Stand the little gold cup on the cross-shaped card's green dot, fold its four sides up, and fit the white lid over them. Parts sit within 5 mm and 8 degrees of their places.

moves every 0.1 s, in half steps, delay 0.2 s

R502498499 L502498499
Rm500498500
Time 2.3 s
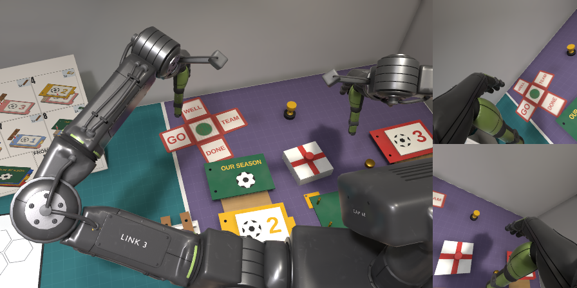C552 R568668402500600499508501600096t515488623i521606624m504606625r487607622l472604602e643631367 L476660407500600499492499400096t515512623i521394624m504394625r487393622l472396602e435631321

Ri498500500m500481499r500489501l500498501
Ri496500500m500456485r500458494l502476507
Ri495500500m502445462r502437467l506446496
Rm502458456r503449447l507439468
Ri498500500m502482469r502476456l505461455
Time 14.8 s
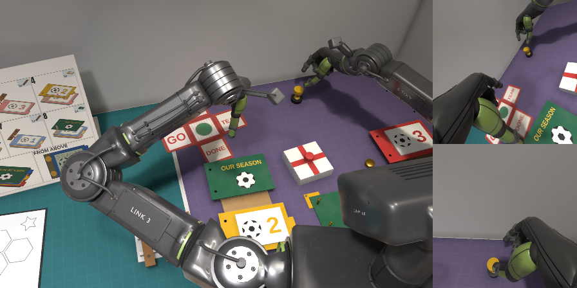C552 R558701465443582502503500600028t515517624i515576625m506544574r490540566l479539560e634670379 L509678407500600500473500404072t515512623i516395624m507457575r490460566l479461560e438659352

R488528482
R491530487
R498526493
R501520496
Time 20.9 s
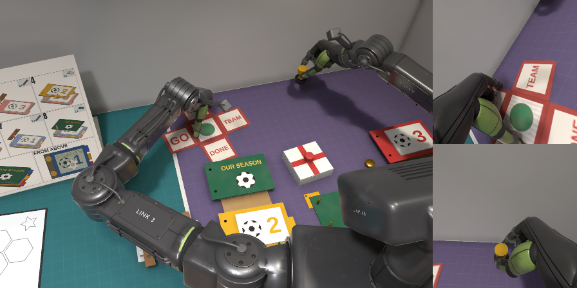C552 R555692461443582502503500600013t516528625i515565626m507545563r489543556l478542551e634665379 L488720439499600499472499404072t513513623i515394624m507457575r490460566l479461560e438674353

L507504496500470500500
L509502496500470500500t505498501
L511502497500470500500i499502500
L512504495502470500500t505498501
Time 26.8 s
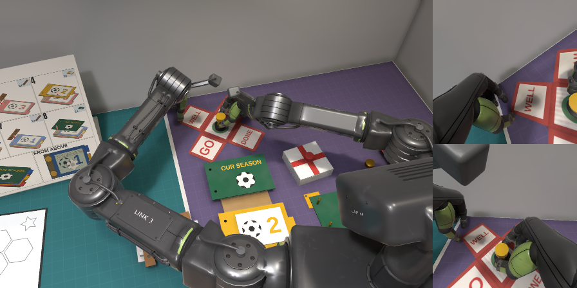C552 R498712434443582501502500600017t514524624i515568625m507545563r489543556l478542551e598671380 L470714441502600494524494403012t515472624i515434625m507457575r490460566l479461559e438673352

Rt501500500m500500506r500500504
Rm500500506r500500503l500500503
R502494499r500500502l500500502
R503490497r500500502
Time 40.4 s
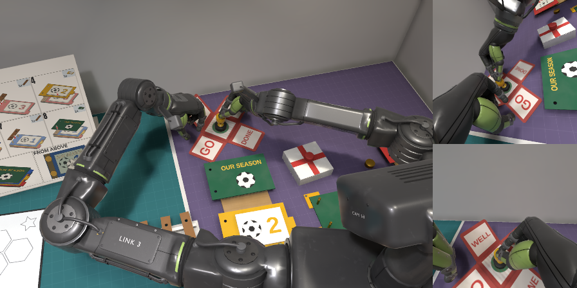C552 R499707434442581502503500600000t518541624i517550625m507545563r490543556l478541551e600669380 L482703414508600498422505438012t515472624i515434625m507457575r490460566l479461559e429671335

L512546486506510501500
L503546495
L502528500
L502508500
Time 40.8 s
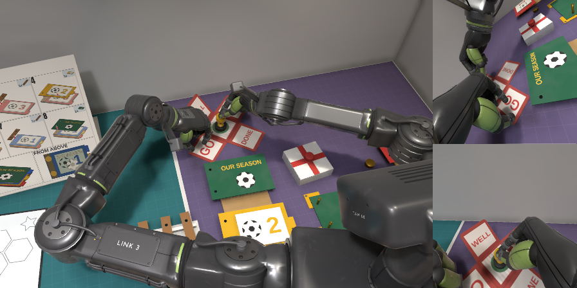C552 R499707434442581502503499600000t518541624i517550625m507545563r490543556l478541551e599669380 L484712410506600504415507448012t515472624i515434625m507457575r490460566l479461559e428671330

L502500500
hold
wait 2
L502504499
L503516495
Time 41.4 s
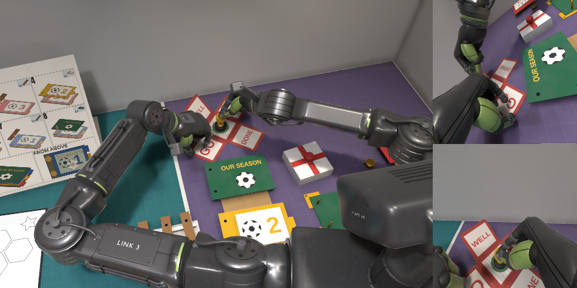C552 R499707434442581502503499600000t518541624i517550625m507545563r490543556l478541551e600669380 L485714410506600504415507448012t515472624i515434625m507457575r490460566l479461559e428671330

L503520495498500501500
L502516499
L503510503
L504506507
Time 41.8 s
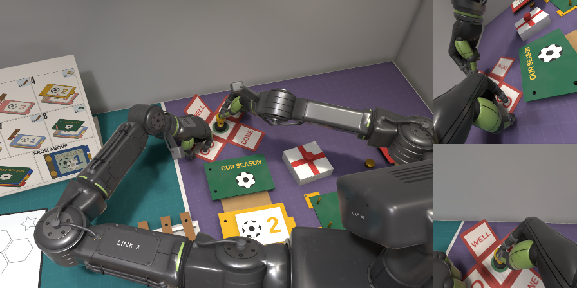C552 R499707434442581502503499600000t518541624i517551625m507545563r490543556l478541551e600669380 L485717409506600503415506448012t515472624i515434625m507457575r490460566l479461559e428672329

L506504510
L507502512
L507504512
L507502512t498497500
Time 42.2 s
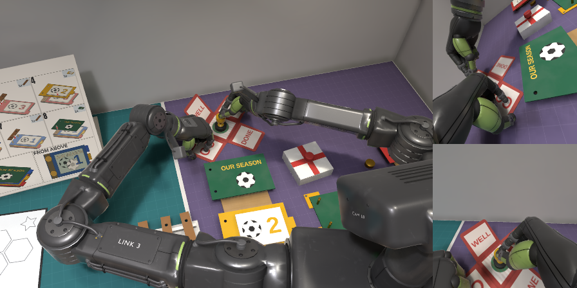C552 R499707433442581502503499600000t518541624i517551625m507545563r490543556l478541551e599669380 L486719410506600503415506448014t516474625i515434625m507457575r490460566l479461559e428673331

R500518498 L506502510
L504502507t497495499
L503502505
Lt496492498
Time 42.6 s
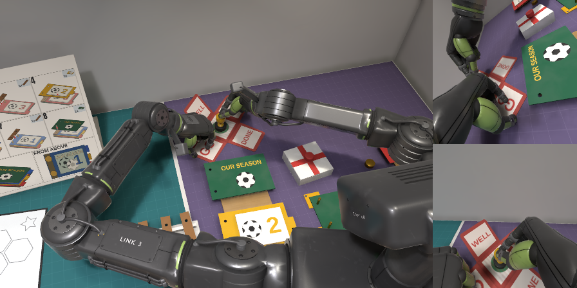C552 R499707433442581502503499600000t518541624i517551625m507545563r490543556l478541551e599669380 L487718412505600503415506448016t517476625i515434625m507457575r490460566l479461559e429674333

hold
Lt495491498
Lt495490498
L501496502500500500500t495489497
L502490500t495488497
L501480502502500499500t495488497
L502472507504500499500
L504466509507500496500t496488497
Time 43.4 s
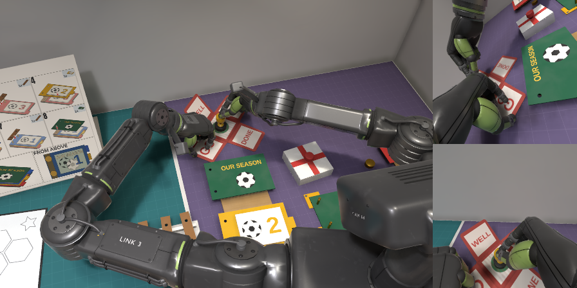C552 R499707434442581502503499600000t518541624i517551625m507545563r490543556l478541551e599669380 L486717411505600502415505447014t515475625i515434625m507457575r490460566l479461559e429674333

L506460510514502493500
L508460510518502492500
L509464513517500492500t496488497
L509470515514500493500
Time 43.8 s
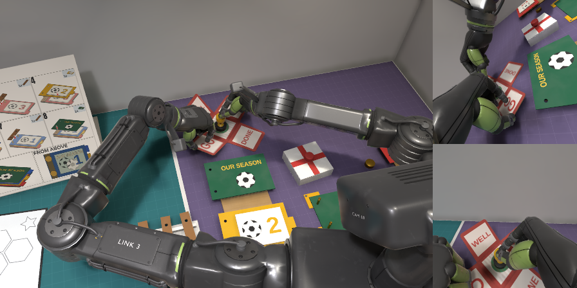C552 R499707434442581502503499600000t518541624i517551625m507545563r490543556l478541551e599669380 L487710413508599509416512448012t515473624i515434625m507457575r490460566l479461559e429672332

L508476517509502496500
L504486507t499493498
L498498491500500498500t500497499
L491510479498500500500t502500500
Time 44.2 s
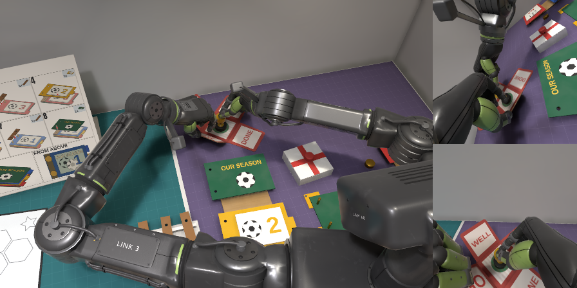C552 R499707434442581502503499600000t518541624i517551625m507545563r490543556l478541551e599669380 L488704415512598517416519449005t511466623i515434625m507457575r490460566l479461559e428671330

R502518499 L489524477493500502500t503507502
L493530480498500501500t503508502
L492528483512500495500t502507502
L491524485523502489500
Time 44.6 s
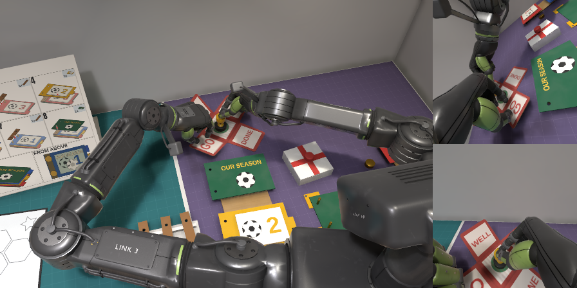C552 R499707434442581502503499600000t518541624i517551625m507545563r490543556l478541551e599669380 L486707411512598514416517449006t514467623i515434625m507457575r490460566l479461559e427670327

L492524483526502486500
L494524490519500490500
L496524499509498496500
L501518502
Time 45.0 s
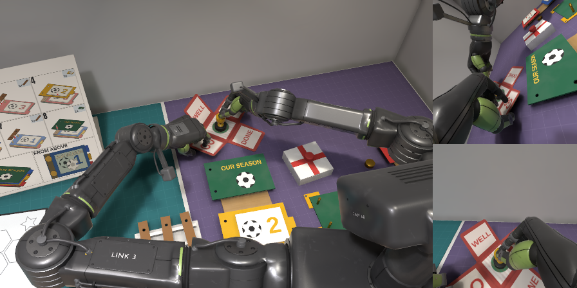C552 R499707434442581502503499600000t518541624i517551625m507545563r490543556l478541551e599669380 L484713408520594529418532453011t515472624i515434625m507457575r490460566l479461559e426664317

hold
hold
hold
hold
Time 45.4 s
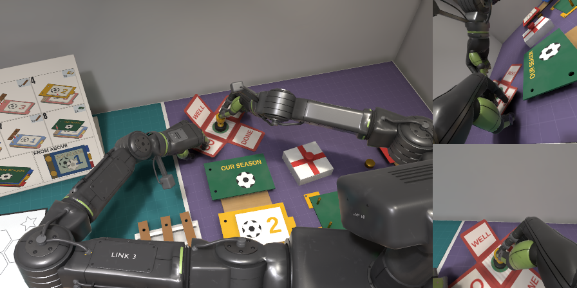C552 R499707434442581502503499600000t518541624i517551625m507545563r490543556l478541551e599669380 L484716408520593532418534453011t515472624i515434625m507457575r490460566l479461559e426663316

hold
L503500503
hold
L503498503
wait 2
L504496507
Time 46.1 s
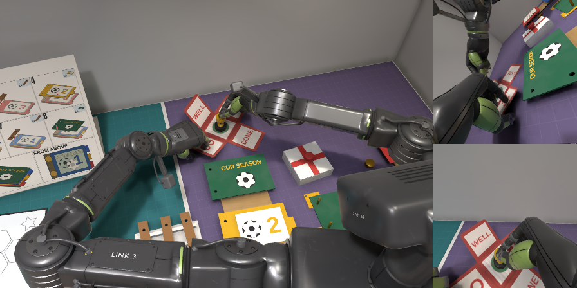C552 R499707434442581502503499600000t518541624i517551625m507545563r490543556l478541551e599669380 L484716408520593532418534453011t515472624i515434625m507457575r490460566l479461559e426664316

L509490515502500500500
L510478517
L508466517500498498500
L509462521504488493500
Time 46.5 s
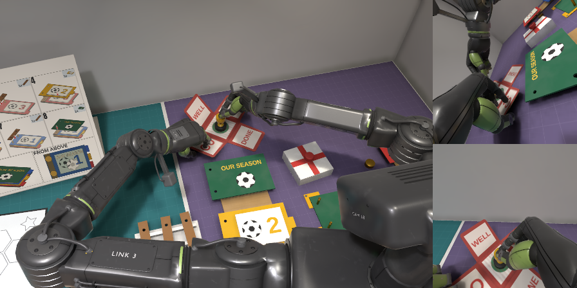C552 R499707434442581502503499600000t518541624i517551625m507545563r490543556l478541551e599669380 L485715410520593532418534454011t515472624i515434625m507457575r490460566l479461559e426665317

L510462527510478486500
L513464530513472481500
L512470532513472481500
L513478536511474480500
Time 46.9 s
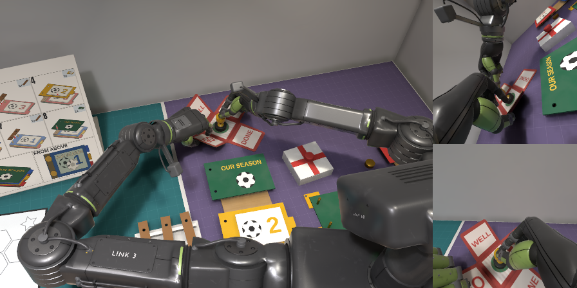C552 R499707434442581502503499600000t518541624i517551625m507545563r490543556l478541551e599669380 L487707415522590537424540448012t515472624i515434625m507457575r490460566l479461559e426665318

L515486539509474480500
L513492530508480484500
L510496519505486487500
L506500516504490491500
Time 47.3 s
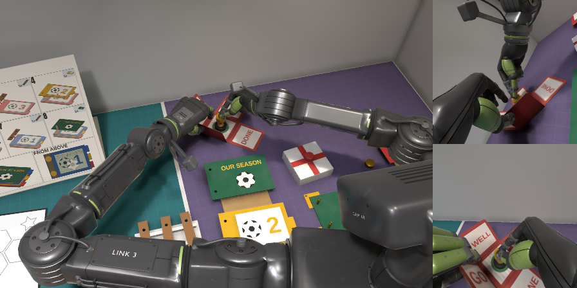C552 R499707434442581502503499600000t518541624i517551625m507545563r490543556l478541551e599669380 L490702423526583549444555438012t515472625i515434625m507457575r490460566l479461559e426666320

L507502514504490493500
L509502515502492492500
L512502519
L511504521
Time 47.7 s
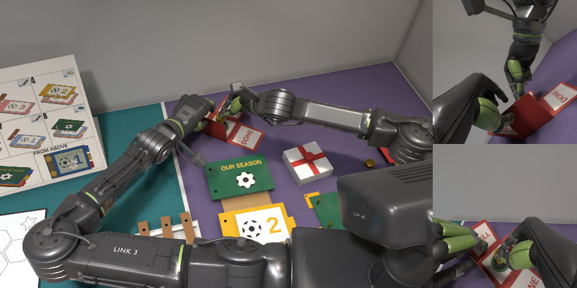C552 R499707434442581502503499600000t518541624i517551625m507545563r490543556l478541551e599669380 L491702426528579555454561436012t515472625i515434625m507457575r490460566l479461559e426668322

hold
L499498498
L491494479499504504500
L486490467498506508500
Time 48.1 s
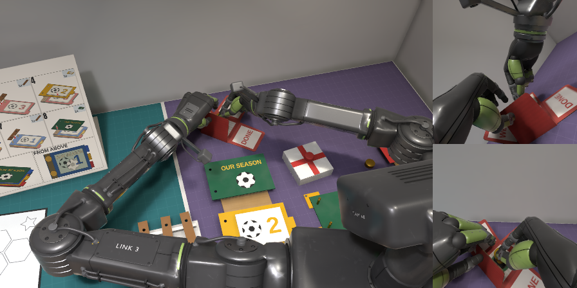C552 R499707434442581502503499600000t518541624i517551625m507545563r490543556l478541551e599669380 L493703430529578555456562435012t515472625i515434625m507457575r490460566l479461559e427671325

L488490468498508510500
L492496473496512509500
L494498476493514511500
L492496475495514513500
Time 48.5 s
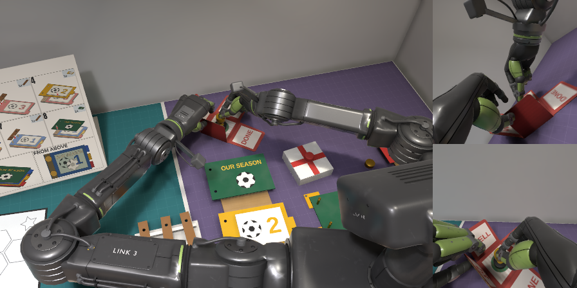C552 R499707434442581502503499600000t518541624i517551625m507545563r490543556l478541551e599669380 L491701425528579554452560436012t515472625i515434625m507457575r490460566l479461559e426666320

L494490474495514511500
L496476476496512509500
L497466481496510507500
L497466487497508505500
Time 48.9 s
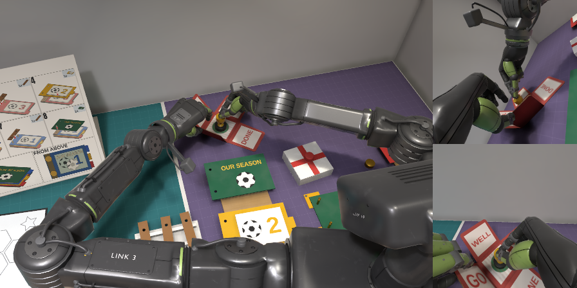C552 R499707434442581502503499600000t518541624i517551625m507545563r490543556l478541551e599669380 L488700418526584548440553440012t515472625i515434625m507457575r490460566l479461559e426663315

L498474491497506503500
hold
L500498500
hold
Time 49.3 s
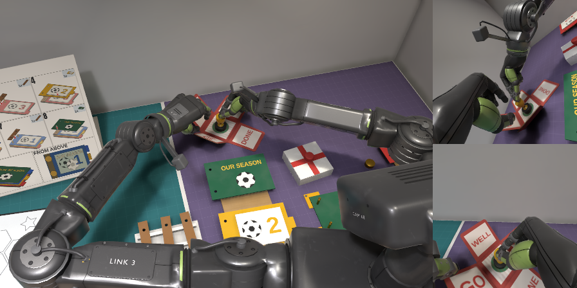C552 R499707434442581502503499600000t518541624i517551625m507545563r490543556l478541551e599669380 L487694414525586544434549443012t515472625i515434625m507457575r490460566l479461559e426661313

hold
hold
R502500499 Lt500495500i500504500
R500482498t498505498i501495498m500500502r500500501l500500501 L502500500t500494500i500505500
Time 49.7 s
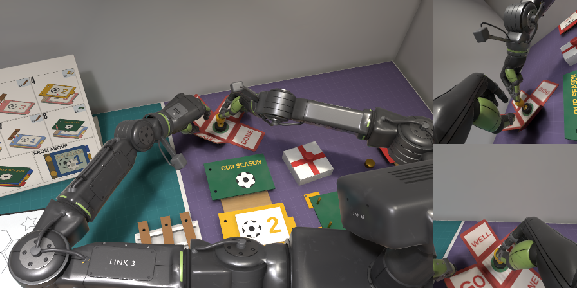C552 R499707434442581502503499600000t518541624i517551625m507545563r490543556l478541551e599669380 L487694414525586544434548443012t515472625i515434625m507457575r490460566l479461559e426661313

R500464500t498496500i500505500m500499506r500499504l501498503 Lt500494500i501505500
R502450499t498489500i498515501m500499510r500498508l501498505 Lt500495500i501506500
R502446499t498488500m500498508r500499505l500499504 L503496497t500495500i501505500
R502450499t499491500i498510500l500500502 Lt500495500i500505500
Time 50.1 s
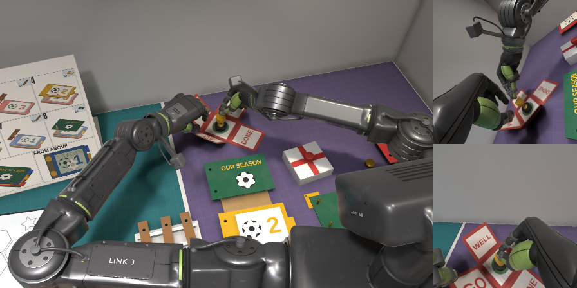C552 R499702434443582501503500600000t516539624i517553625m507544567r490542559l478540553e599666380 L486694415525586544434548443003t515466625i516439626m507457575r490460566l479461559e426661313

R500468498i500503499m499500502r500500502l500500502 Lt500495500i500505500
Lt500495500i501505500
Lt500497499i501504499
Rr500500502l500500502 Lt501487495i502514495m500500498r500500498l500500499
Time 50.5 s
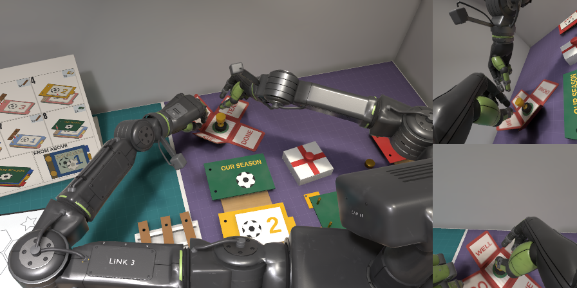C552 R499694434443582501503500600011t515529624i515565625m506543574r490541564l478539557e599661380 L486694414525586544434548443000t515460625i516445626m507457575r490460566l479461559e426661312

Lt502476490i504524489m500500497r500500497l501500497
Rr500499501 Lt502484494i503516494m500500497r500500497
Rl501500501 L503496497t501494498i501506498m500500497r500500497l501499497
L503496495t501498499i500503499m500500497r500500497l501500498
Lm500500497r500500497l500500498
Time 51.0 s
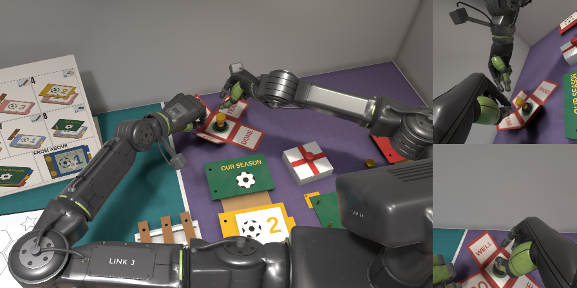C552 R499694434443582501503500600011t515528624i516565625m506544574r490541566l478539559e599661380 L486694414525586544434548443000t515457624i517449625m507457572r490460564l479461558e426661312

Li500503499m500500497r500499498l500499498
hold
Ll500499500
Ll500500501 B500502504
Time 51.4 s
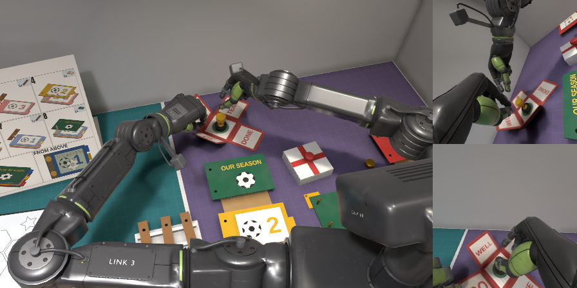C552 R499694434443582501503500600011t515528624i516565625m506544574r490540566l479539560e599661380 L486694414525586544434548443000t515459624i517448626m507456568r490459560l479460554e426661312

Lm500500501 B498507514
B496514528
B494520542
B492526554
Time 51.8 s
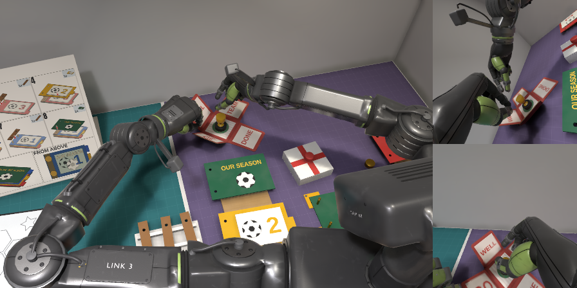C552 R494694432442582500500500600011t515528624i516565625m506544574r490540566l479539560e596661380 L482694412524586544435548441000t515459624i517447626m507456568r490459560l479459555e424661310

Lt500497499 B490531563
Li501503499 B489534569
Lt500497498 B488535572
B488535572
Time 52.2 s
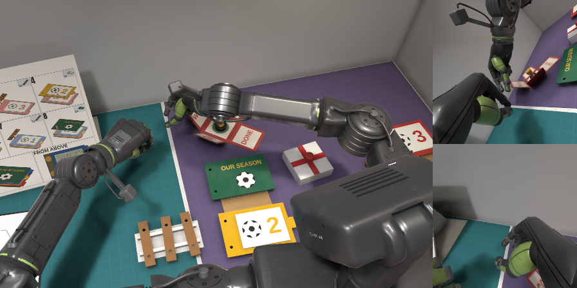C552 R459694415444582490483500598011t515528624i516565625m506544574r490540566l479539560e571661382 L450694394516586548446548431000t515459624i517447626m507456568r490459560l479459555e413660286

B489533569
B490529561
B492524551
B494519540
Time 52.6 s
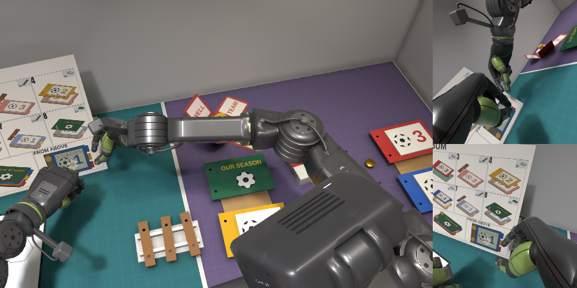C552 R420694386447582478462500593011t515528624i516565625m506544574r490540566l479539560e537661378 L417694363506586550462549421000t515459623i518448626m507456568r490459560l479459555e404660250

B497512525
B499505511
hold
hold
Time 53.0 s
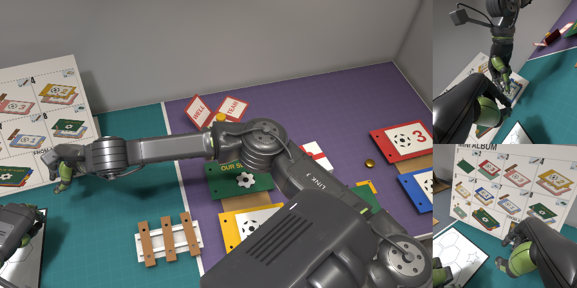C552 R405694370450582473453500588011t515528624i516565625m506544574r490540566l479539560e519661373 L404694346500586551471549418000t515459623i518448626m507456568r490459560l479459555e402661229

R502498499
hold
hold
hold
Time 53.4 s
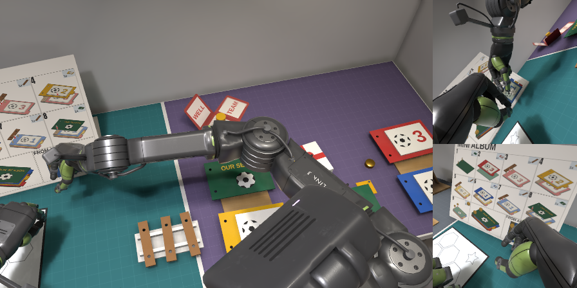C552 R405694371449582473453500588011t515528624i516565625m506544574r490540566l479539560e519661373 L404694347500586551471548417000t515459623i518448626m507456568r490459560l479459555e402661228

hold
hold
R525498508502500499500 L519496515499498496500
R549498519503500495500 L537496532497494489500
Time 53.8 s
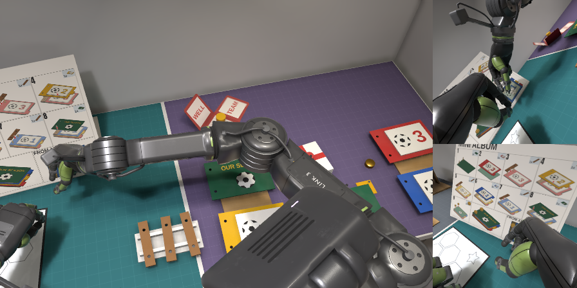C552 R405694370450582473453500588011t515528624i516565625m506544574r490540566l479539560e518661373 L404694347500586551471548417000t515459623i518448626m507456568r490459560l479459555e402661228

R572496533506500491500 L557498552494492484500
R587496539507498489500 L567498562491490479500i500503499
R595498541507498489500 L571496568491490477500
R595500539507500487500 L569494567493488478500
